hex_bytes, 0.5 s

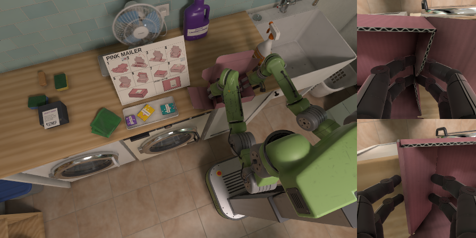R 419 1074 624, -20 98 5, -95 -19 -24, 46, tips 18 -31 146, 18 31 146, -18 28 146, -18 -30 146. L 225 1086 578, -12 98 17, -96 -7 -25, 0, tips 18 6 147, 18 -7 146, -18 -8 146, -18 6 146. Base. Camera 2021, 2 93 36, 100 -2 0

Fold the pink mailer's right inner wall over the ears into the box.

80079F8749F08487DAB10800852800800800800800800800800858800800800800800800800FF180080080080080080080080080080D7EE7EF800800800
